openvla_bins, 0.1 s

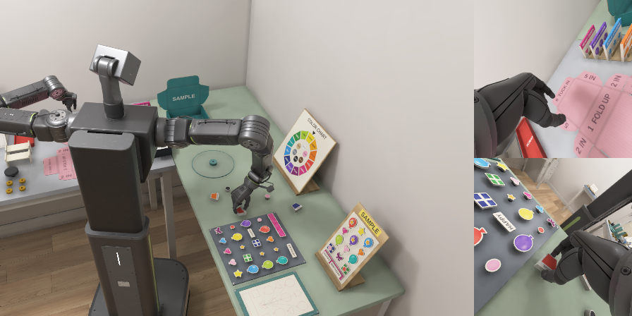R 13 210 1693, -4 77 63, -86 30 -42, 16, tips 13 19 104, 12 58 105, 6 37 54, -8 34 49, -18 33 44. L -738 -215 1886, -5 77 64, -4 64 -77, 23, tips 12 -14 105, 12 -64 106, 5 -36 62, -9 -34 55, -18 -33 50. Base. Camera 1265, 5 -77 -64

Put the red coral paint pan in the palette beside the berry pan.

129 113 132 127 141 139 4 128 128 128 128 128 128 128 129 127 128 129 127 128 129 128 128 128 128 128 128 128 74 128 128 128 128 128 128 128 128 128 128 128 128 128 128 128 128 128 128
